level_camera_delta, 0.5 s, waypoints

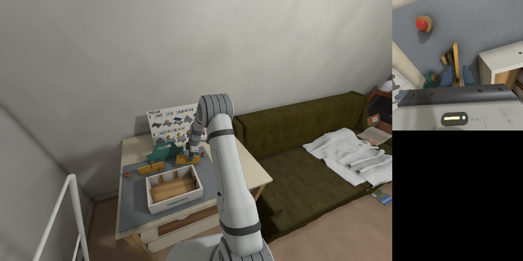R -36 708 614, -18 98 -10, 16 -7 -99, 24. Base. Camera 782, 0 62 79, 100 0 0

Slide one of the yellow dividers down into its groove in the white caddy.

R500501500500500500476 B500500500
